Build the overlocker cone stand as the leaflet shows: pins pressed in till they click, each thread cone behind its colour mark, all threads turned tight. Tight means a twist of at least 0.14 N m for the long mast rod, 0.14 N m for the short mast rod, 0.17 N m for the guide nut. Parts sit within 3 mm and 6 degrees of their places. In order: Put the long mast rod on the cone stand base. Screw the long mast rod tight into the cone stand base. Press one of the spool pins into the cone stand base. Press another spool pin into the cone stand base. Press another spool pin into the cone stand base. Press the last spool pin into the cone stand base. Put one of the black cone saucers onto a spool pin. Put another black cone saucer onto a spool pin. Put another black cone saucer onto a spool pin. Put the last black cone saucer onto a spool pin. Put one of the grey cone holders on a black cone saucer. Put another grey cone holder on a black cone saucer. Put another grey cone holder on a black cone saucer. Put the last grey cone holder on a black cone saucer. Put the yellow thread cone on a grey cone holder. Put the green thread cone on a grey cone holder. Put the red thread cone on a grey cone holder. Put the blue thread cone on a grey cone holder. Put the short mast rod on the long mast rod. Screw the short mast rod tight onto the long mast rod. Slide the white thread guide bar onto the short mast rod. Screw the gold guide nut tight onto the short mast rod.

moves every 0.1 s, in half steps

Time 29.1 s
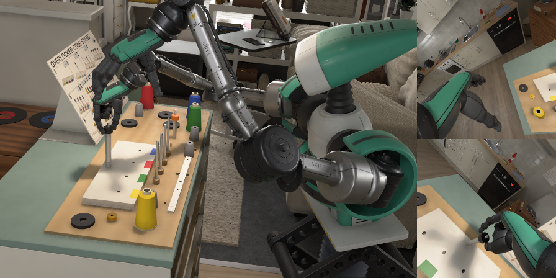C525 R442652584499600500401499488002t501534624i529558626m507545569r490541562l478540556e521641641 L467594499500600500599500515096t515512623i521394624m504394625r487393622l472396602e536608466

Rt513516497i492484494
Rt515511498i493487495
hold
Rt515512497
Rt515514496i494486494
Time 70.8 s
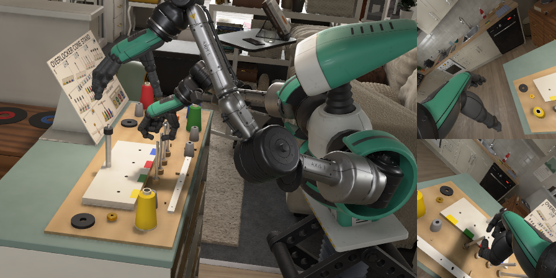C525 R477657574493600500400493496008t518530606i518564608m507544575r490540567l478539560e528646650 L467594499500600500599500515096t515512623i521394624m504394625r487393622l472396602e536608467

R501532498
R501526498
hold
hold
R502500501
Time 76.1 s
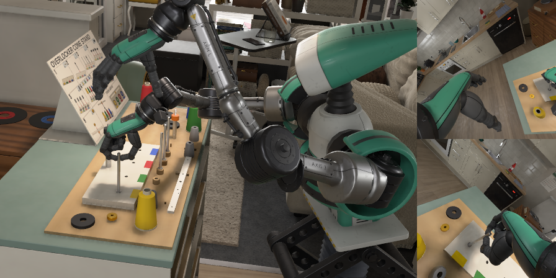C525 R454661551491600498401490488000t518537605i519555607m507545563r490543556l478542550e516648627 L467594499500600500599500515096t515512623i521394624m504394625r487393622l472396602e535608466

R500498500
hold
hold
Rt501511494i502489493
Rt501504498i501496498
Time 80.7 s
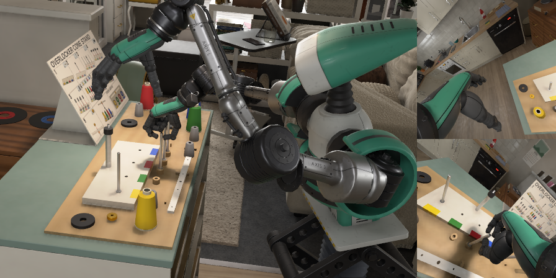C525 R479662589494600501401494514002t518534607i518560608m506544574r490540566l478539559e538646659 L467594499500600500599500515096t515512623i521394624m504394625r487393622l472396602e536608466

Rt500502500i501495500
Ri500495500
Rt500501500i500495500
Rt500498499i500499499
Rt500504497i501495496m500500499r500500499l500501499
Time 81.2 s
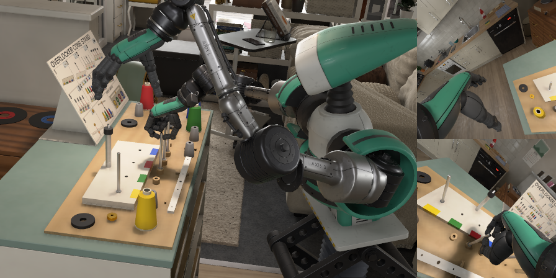C525 R479662589494600501401494514000t518534606i519555608m506544574r490540566l478539559e538646659 L467594499500600500599500515096t515512623i521394624m504394625r487393622l472396602e536608466

Rt501509495i502491494m500500497r500500497l501501498
Rt501513493i502488493l501501497
R500482500m500500497r500500497
R500450500t501509496i501491496m500500497r500500497l501500498
R484440485500494500500t501506497i499494497m500500497l500500498
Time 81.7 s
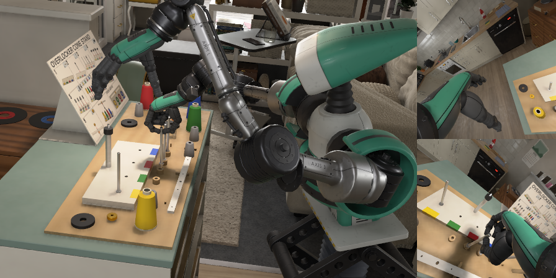C525 R478655589493600501401493514000t517536606i521554608m506544569r490540561l479540556e536645658 L467594499500600500599500515096t515512623i521394624m504394625r487393622l472396602e536608466

R453458462500488500500i499494497m500500497r500500497l500500498
R428482443500484503500m500500497l500500498
R416496436499482504500t501508496i501493496m500500497r500501497l500501498
R422506441499482504500t502509495i502492495m500500497l500501498e460500450
R438514453500486503500t502511494i502491494r500501498l500501498
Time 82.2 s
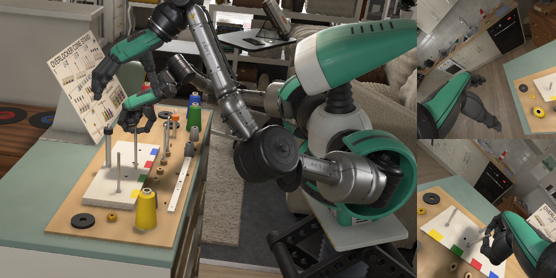C525 R460653574493600500400493499000t518536606i520554608m506544565r490541558l478541552e524644644 L467594499500600500599500515096t515512623i521394624m504394625r487393622l472396602e536608466

R460514470499490504500t502512493i502489493m500501498r500501499
R482506487498496503500t502514492i502488492r500501499l500501499
Rt502515491i501487490
Rt502511494i501490494m500501499r499501499l500501499
Rt501507497i501494497
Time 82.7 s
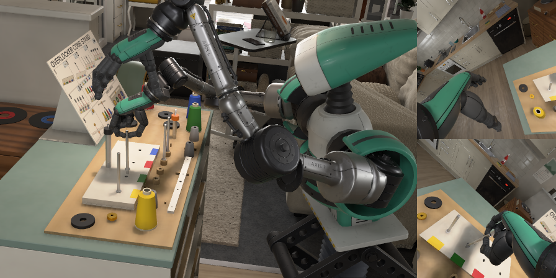C525 R456654572492600499400492496000t517536606i520554608m506545563r490542556l478542551e522645641 L467594499500600500599500515096t515512623i521394624m504394625r487393622l472396602e536608467

R500502500502500501500i500494496r500501499
R500506500505500504500
R501508498506500505500r500501500
hold
hold
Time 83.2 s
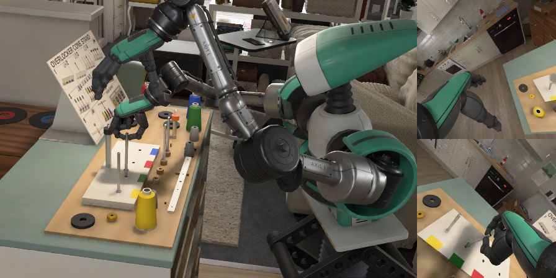C525 R456655572489599502401489496000t517536606i519554608m506545562r490543556l478542551e522645641 L467594499500600500599500515096t515512623i521394624m504394625r487393622l472396602e536608467

hold
R500498500500500497500
hold
R500498500500500497500
R500500500
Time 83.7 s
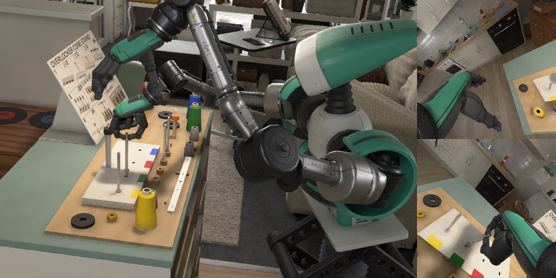C525 R456655572491600502400491496000t517536606i519554608m506545562r490543556l478542551e522645641 L467594499500600500599500515096t515512623i521394624m504394625r487393622l472396602e536608467

hold
hold
R500500500
R500504500
R500510500
R502516501
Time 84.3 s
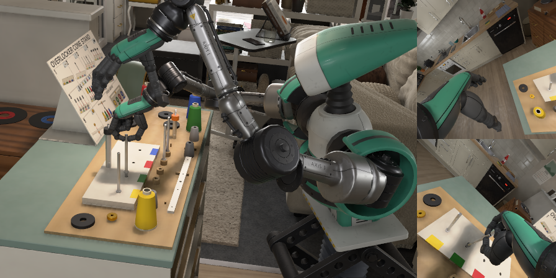C525 R456657572491600502400491496000t517536606i519554608m506546562r490543556l478542551e522646641 L467594499500600500599500515096t515512623i521394624m504394625r487393622l472396602e536608467

R502520501
R502522501
R500524500t502508496i502492496
R499526502t502509495i502491495
R499530502t502511495i502489494
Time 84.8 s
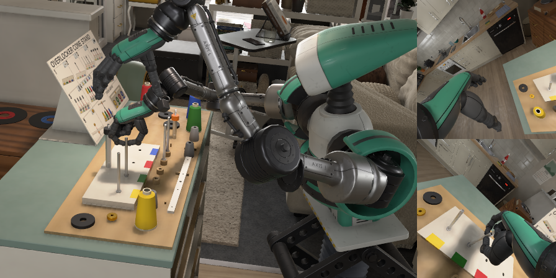C525 R456660572490600502401490496000t518536605i521554608m506546562r490543556l478542551e523647642 L468594499500600500599500515096t515512623i521394624m504394625r487393622l472396602e536608467

R500532500t502512495i501488493
R500528500t502513494i501486491
R500516500t503514493
R499502502i503486491
R497492500
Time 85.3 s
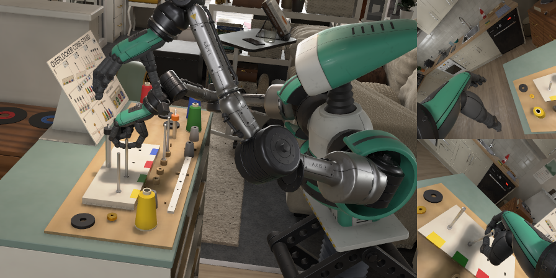C525 R456662572491600502400491496000t518536605i519554608m506546562r490543556l478542551e523648642 L468594499500600500599500515096t515512623i521394624m504394625r487393622l472396602e536608466

R497490500
R500490500t502510495i502490493
Rt502512494i502489493
Rt502513493i502488492
R503498500t502515491i501486490
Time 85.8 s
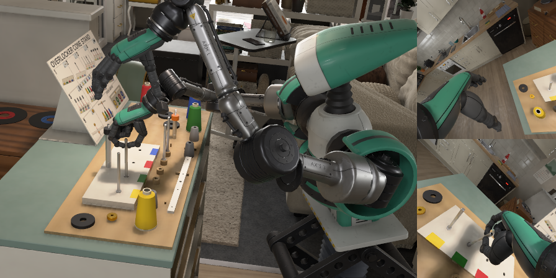C525 R456662572491600502400491496000t518536606i520554608m506545562r490543556l478542551e523648641 L467594499500600500599500515096t515512623i521394624m504394625r487393622l472396602e536608467

hold
Rt503516491i503484490
hold
Rt503514492i503486491
R500500500t501506497i501494497
Rt500500499i500501500
Rt500499500i500502500
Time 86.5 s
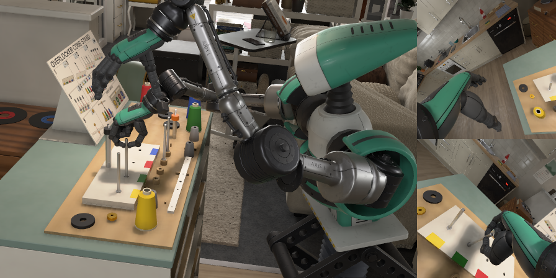C525 R456661572491600502400491496000t517536607i519554609m506545562r490543556l478542551e523648642 L467594499500600500599500515096t515512623i521394624m504394625r487393622l472396602e536608467

Rt500498500i500503500
Rt500498500i500502499
Rt500495500i499505499m500500501
Rt500495500i499507499m500499505r500500503l500499501
Rt500498500m500498507r500499504l501498505
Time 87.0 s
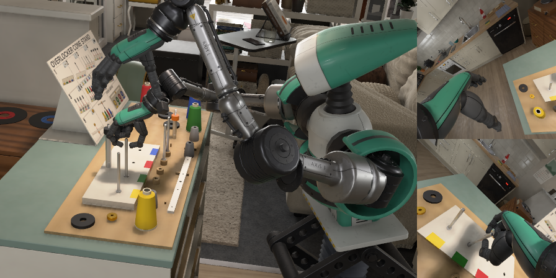C525 R456661572491600502400491496008t517530607i518562608m506545565r490543557l478542551e523648642 L467594499500600500599500515096t515512623i521394624m504394625r487393622l472396602e536608467

Rm500498507r500498507l501498507
Rm500500506r500499504l501498505
Rm500500505l500500503
Rm500500502r500500502l500500502
Rm500500502
Rr500500502
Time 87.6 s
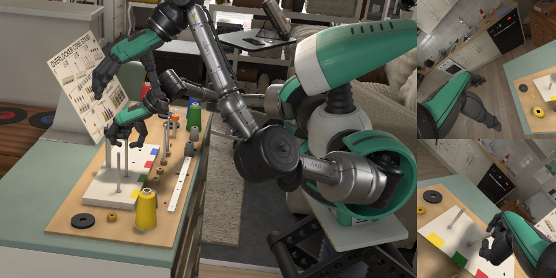C525 R456662572491600502400491496008t517531607i518564608m506543573r490541564l478540559e523648642 L467594499500600500599500515096t515512623i521394624m504394625r487393622l472396602e536608467

R500498500r500499501l501500501
R500484500r500499501
R502464501r500499501
R510456510500502500500
R520460523500504500500r500500501
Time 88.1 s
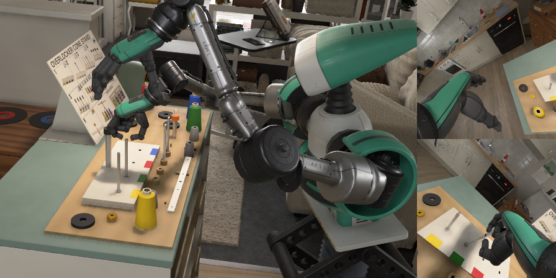C525 R457655573491600502400491497008t517531607i518564608m506543574r490540566l479540559e522646641 L467594499500600500599500515096t515512623i521394624m504394625r487393622l472396602e536608467

R536474545500510500500
R550486566498518499500
R559496578498520499500
R561500579498518499500
R561502579500518497500
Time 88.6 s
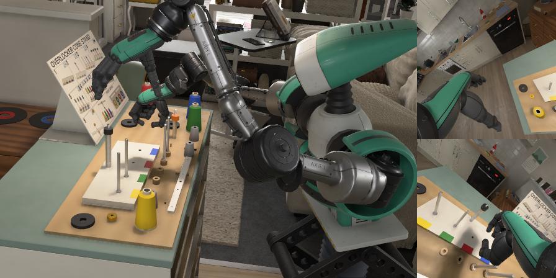C525 R471653591491600502401491512008t517531607i518564608m506543574r490540566l479540559e532645654 L467594499500600500599500515096t515512623i521394624m504394625r487393622l472396602e536608467

R560502576498518496500
R550508563498516496500
R536512548500512497500
R522510527
hold
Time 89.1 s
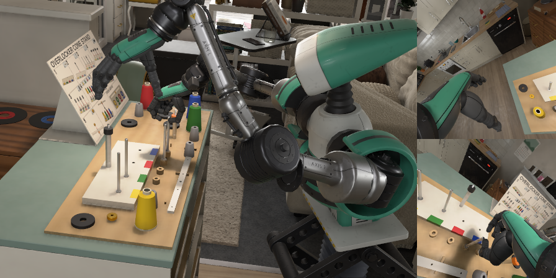C525 R481655603493600501403493522008t517531607i518564608m506543574r490540566l479540559e547641666 L468594499500600500599500515096t515512623i521394624m504394625r487393622l472396602e536608467

R502502501
hold
hold
R500512500500502500500
R500526500e511496508
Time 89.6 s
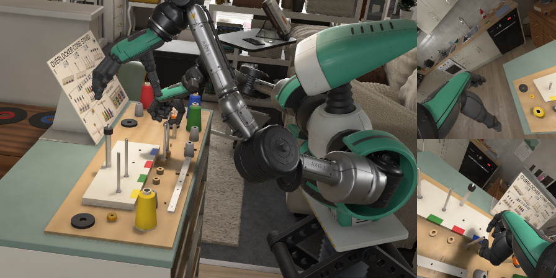C525 R481657603493600502403493522008t517531607i518564608m506543574r490540566l479540559e547641666 L467594499500600500599500515096t515512623i521394624m504394625r487393622l472396602e536608467

R500532500
R500530500
R500520500
hold
hold
Rt500502500i500498500
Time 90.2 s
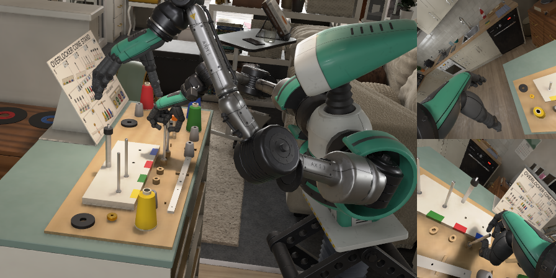C525 R480662603493600502403493523008t517531607i518564608m506543574r490540566l479540559e549641668 L467594499500600500599500515096t515512623i521394624m504394625r487393622l472396602e535608467

Rt501505500i501495500
hold
Rt500503500i500495500
Ri500495500
Rt500501500i501495500
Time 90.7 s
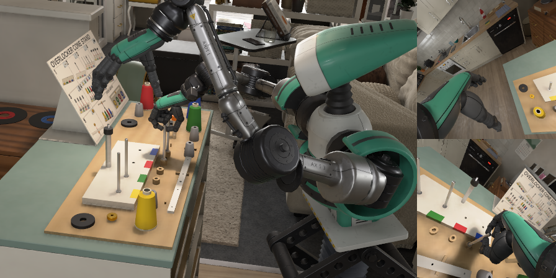C525 R480662603493600502403493523000t517535607i518557608m506543574r490540566l479540559e549641668 L467594499500600500599500515096t515512623i521394624m504394625r487393622l472396602e535608467

Rt500502500i501495500
Rt501502498i501496498r500500499
Rt501508494i501492494m500500497r500500497l500500498
Rt502514491i503488490
Rm500500497r500500497l500500497
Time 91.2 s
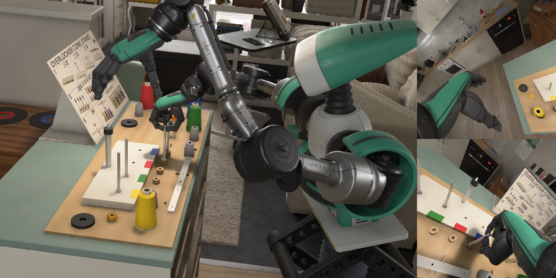C525 R480662603493600502403493523000t518536606i519554607m506544572r490540563l479540558e549641668 L467594499500600500599500515096t515512623i521394624m504394625r487393622l472396602e535608467

R500476500t502515492i503486492m500500497r500500497
R497448500t501512494i502489494m500500497r500500497l501501498
R476444489499498502500t500507497i501493497m500500497r500500497l501501498
R448460476499494502500m500500497r500500497l500501498
R427484464500490503500m500500497l500500498
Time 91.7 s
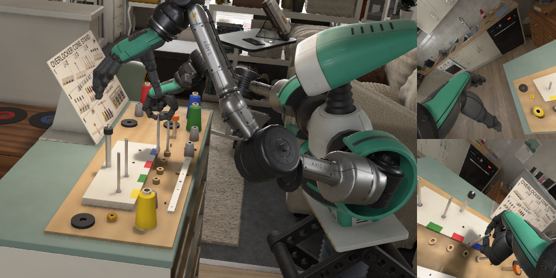C525 R473652600493600501402493520000t517536606i519554608m506544567r490540559l479541554e542642663 L468594499500600500599500515096t515512623i521394624m504394625r487393622l472396602e535608467

R416498459500490503500t502508495i502493495m500500497r500501497l500500498
R425508463500492503500t502510494i502491494m500500497l500501498
R445514473500494503500t502512493i502490493m500501498l500501498
R468512486t502513493i502488493m500501498r499501499
Rt502514492i502487492m500501499
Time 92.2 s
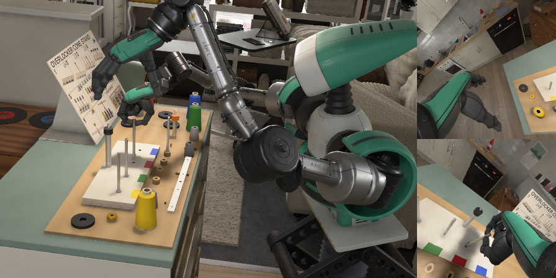C525 R459654593492600501401492514000t518536606i519554608m506545563r490542556l478542551e531645653 L467594499500600500599500515096t515512623i521394624m504394625r487393622l472396602e535608467

Rt502515491i502486491r500502499
Rt501512493i502489493
Rt501507496i502493496m500500499r500501499l500500499
R501506498i501494496
R501512498503498500500
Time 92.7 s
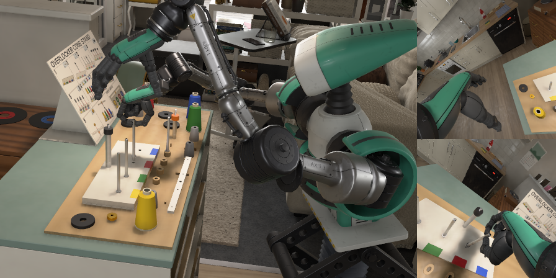C525 R459655593491600501401491514000t518536606i520554608m506545562r490543555l478542551e531646653 L467594499500600500599500515096t515512623i521394624m504394625r487393622l472396602e535608467

R501516498
R503518500
R502520501i500493495m500500501
R502522501t501508496i500492495
R500528500t502510496i501490495
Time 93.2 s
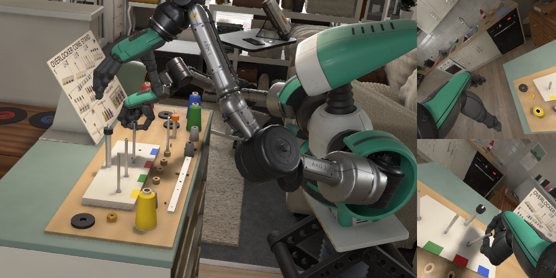C525 R459658593491600502401490513000t517536605i519555607m506545563r490543555l478542550e532647654 L468594499499600500599500515096t515512623i521394624m504394625r487393622l472396602e535608467

R498534499t502511496i502489495
R498534499t502513495i502488494
R500536500t502514494i502486493e506502505
R499530502i502486492
hold
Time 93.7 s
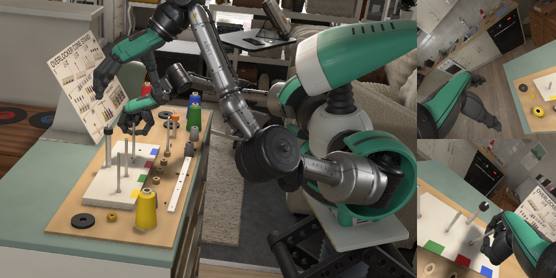C525 R459662593490600502401490513000t517537605i519555607m506545563r490543555l478542550e533647655 L468594499499600500599500515096t515512623i521394624m504394625r487393622l472396602e535608467

R499508502t503514494
R500494500
R500492500
hold
Rt502509495i502491494m500500499
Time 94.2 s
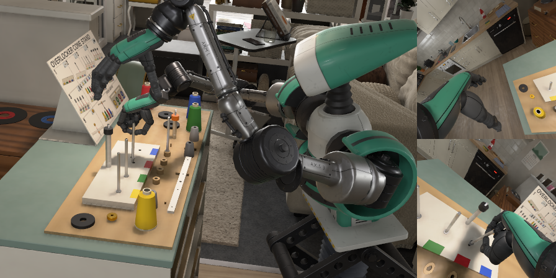C525 R459661593492600502401491513000t518537606i519554608m506545563r490543555l478542550e533647654 L467594499500600500599500515096t515512623i521394624m504394625r487393622l472396602e535608467

Rt501505497i501494496
R500498500
hold
R500502500t501507496i501493496m500500501
R502510501498500499500
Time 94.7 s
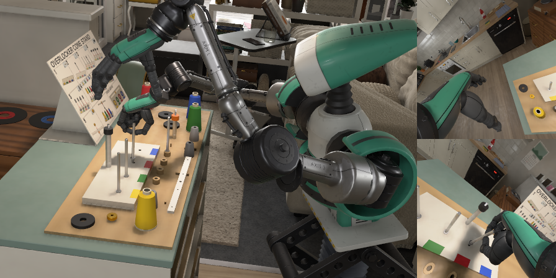C525 R459662593491600502401491513000t518536606i519554607m506545562r490543555l478542550e533647654 L467594499500600500599500515096t515512623i521394624m504394625r487393622l472396602e535608467

R504520501t501508496i501492496
R504526501498500496500t501509496i502492496
R502534501t501511496i502490495
R500538503498500496500t502512494i503488493
R499532502t501513493i502488493
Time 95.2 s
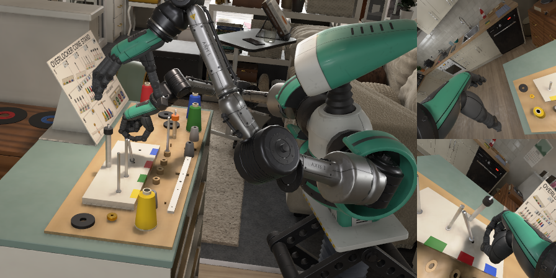C525 R459668593494600500401494514000t518540605i520550606m507545563r490543555l478542550e535649656 L467594499500600500599500515096t515512623i521394624m504394625r487393622l472396602e536608467

R502510501498500499500t501514492i502487492
R503498500t502516491i503486491
Rt502516490i503485490
Rt502517489
hold
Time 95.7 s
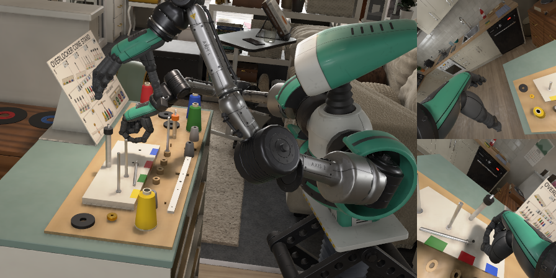C525 R459668593494600499401494514000t518540606i520550607m507545563r490543555l478542550e535649656 L467594499500600500599500515096t515512623i521394624m504394625r487393622l472396602e536608467

Rt502516490i503487490m500501498r500501499l500501499
Rt501511494i502491494m500501497r500501498l500501498
Rt500505496i501496497
Rt500500499i501500500m500501498r499501498l500501499
Ri500501500m500499502r500500502l501499502
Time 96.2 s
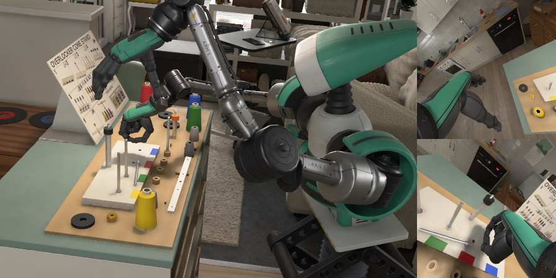C525 R459668593494600499401494514000t518539606i520551607m507546560r490544553l477543549e535649656 L467594499500600500599500515096t515512623i521394624m504394625r487393622l472396602e535608467

Rt500500499m500499504r500499503l501499503
Rt500498500i500502500m500498506
Rt500493502i499509501m500498507r500498505l501498505
Rt500490502i499513501m500500506r500499506l500499505
Ri498511500m500500506r500499505l500499504
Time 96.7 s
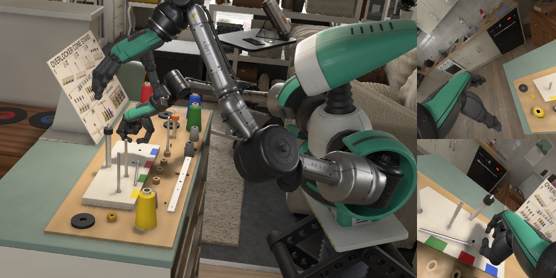C525 R459668593494600499401494514006t518531607i519562608m507544569r490542561l478540555e535649656 L467594499500600500599500515096t515512623i521394624m504394625r487393622l472396602e535608467

Rt500496500i499505500m500500506
Rt500499499r500500502l500500502
Rr500500502
Rr500500502
Rt500501500i500499500r500500502l501500501
hold
R501498498r500499501
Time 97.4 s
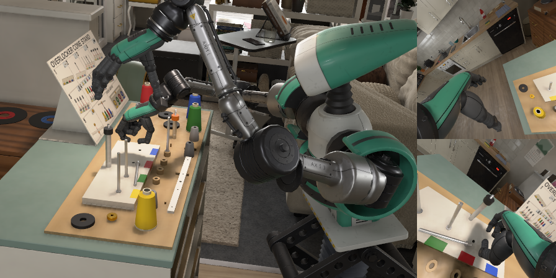C525 R459668593494600499401494514008t518530606i518564608m507543574r490541565l479540558e535649656 L467594499500600500599500515096t515512623i521394624m504394625r487393622l472396602e535608467

R502482494500498500500r500499501l500499501
R505468484501494498500
R512488458501484496500
R520524435500476493500
R518546443500476493500
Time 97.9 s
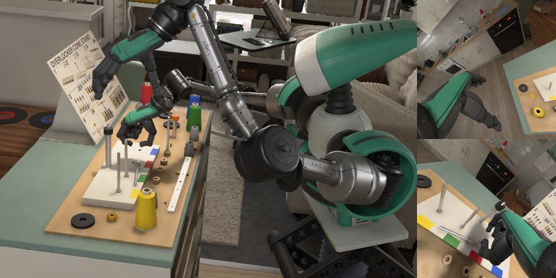C525 R462668583498600500400498501008t518530606i518564608m507543574r490540566l478539559e532650652 L467594499500600500599500515096t515512623i521394624m504394625r487393622l472396602e535608467

R511548466501482496500
R505532486500490497500 L502498501
R504514495
R500502500
hold
R500500500
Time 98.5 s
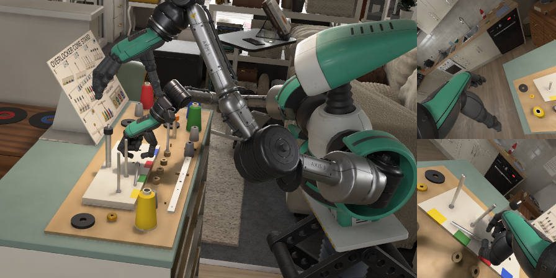C525 R463674581499600500400499495008t518530606i518564608m507543574r490540566l478539559e532653651 L468594499500600500599500515096t515512623i521394624m504394625r487393622l472396602e536608467

R500514497
R501530496502500501500
R501536496
R500532497
R501528498
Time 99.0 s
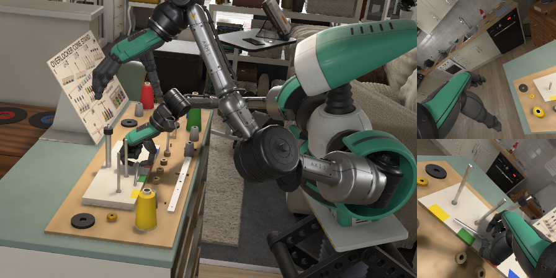C525 R463681580499600500400499495008t518530606i518564608m507543574r490540566l478539559e532655651 L467594499500600500599500515096t515512623i521394624m504394625r487393622l472396602e535608467

R501526498
R500518500
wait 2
R502500501
hold
R500500500i499501500
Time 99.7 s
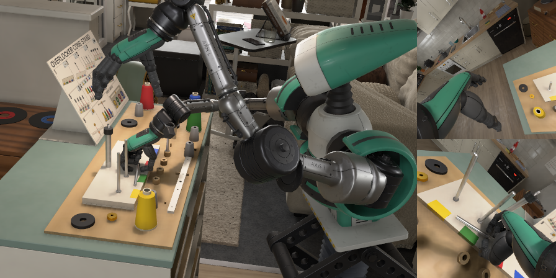C525 R463684580499600500400499495008t518530606i518563607m507543574r490540566l478539559e533656651 L468594499500600500599500515096t515512623i521394624m504394625r487393622l472396602e536608467

hold
hold
R500502500
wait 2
Rt500503500i500498501
Rt500505500i500496501
hold
Ri501495500
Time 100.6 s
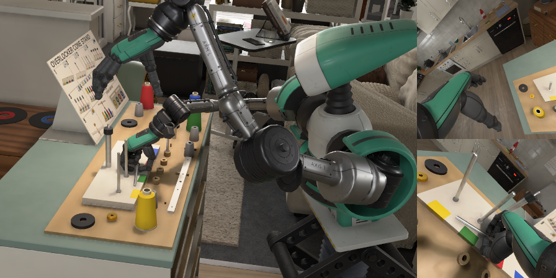C525 R463684580499600500400499495002t518535606i518560608m507543574r490540566l478539559e533656651 L468594499500600500599500515096t515512623i521394624m504394625r487393622l472396602e535608467

Ri501495500
Rt500501500i501495500
Rt500502500i500496500
Rt500498500i499500500
Rt500502498i500498499m500500499r500500499
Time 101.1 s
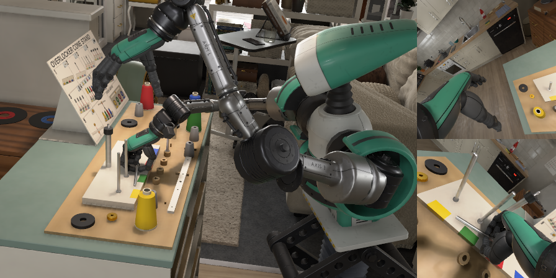C525 R463684580499600500400499495000t517535606i519556607m507543574r490540566l478539559e533656651 L468594499500600500599500515096t515512623i521394624m504394625r487393622l472396602e536608467

Rt501506496i501495497m500500497r500500497l501500497
R500500503t501508495i501493496
R501490508t501507496m500500497r500500497
R502480517500502500500t501508497i502493497m500500497r500500497l501501498
R504482531500504500500t501507497m500500497l501501498e513480522
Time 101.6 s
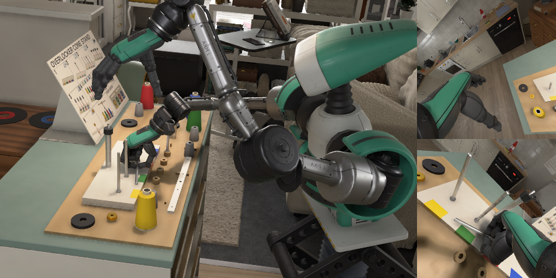C525 R463682582499600500400499496000t518537605i520554607m507544569r490540561l479540555e534655652 L467594499500600500599500515096t515512623i521394624m504394625r487393622l472396602e536608467

R506492545500506500500i501492497m500500497r500500497l500500498
R506496555500508500500t501508497i500492496m500500497r500500497l500500498
R507498553498508499500m500500497l500500498
R507498553498508499500i502492495m500500497r500501497l500501498
R505500549500508500500
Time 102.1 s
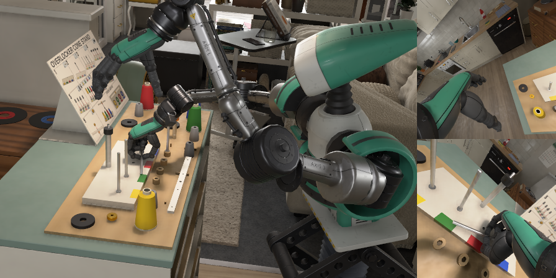C525 R465682596499600500400499503000t517537606i520554608m507544565r490541557l479541552e541651661 L467594499500600500599500515096t515512623i521394624m504394625r487393622l472396602e535608467

R505508534500506500500m500501498l500501499
R504516518r499501499l500501499
R502512507
hold
Rt502508496i500491495r500502499
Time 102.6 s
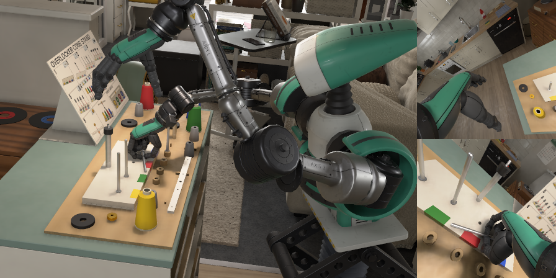C525 R465684599499600500400499505000t517538606i521554607m507545563r490542556l478542551e545650663 L467594499500600500599500515096t515512623i521394624m504394625r487393622l472396602e535608467

hold
R500500500t502506497i499493496r500501500
Rt501502499i498498498r500499500
Rt500499500i499501500
Rt500499500i500502500r500499500
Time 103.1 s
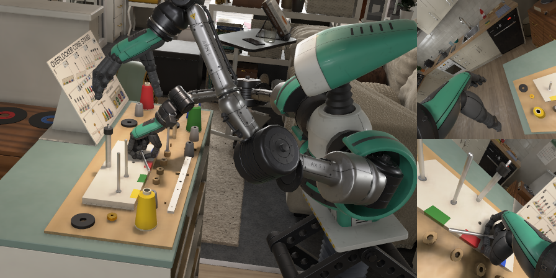C525 R465684599499600500400499504000t517536606i521555608m507545563r490542556l478542551e545650663 L468594499500600500599500515096t515512623i521394624m504394625r487393622l472396602e535608467

Rt500498500i500502500
Rt501498500i500503500
Rt501494500i500507500m500500502r500499502l500499501
Rt500494501i498507500m500499505
Rt500497500m500498507r500499505l500498505
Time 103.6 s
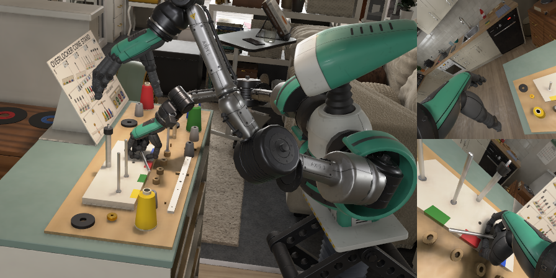C525 R465684599499600500400499505008t517530606i520563608m507544567r490541558l478541552e545650663 L467594499500600500599500515096t515512623i521394624m504394625r487393622l472396602e535608467

Ri498502500m500499507l501499503
Ri498501500m500500505l501498504
Rm499501504r500500502l501499503
Ri499500500r500500502
Rm500500501r500500502l500500502
Rr500500502
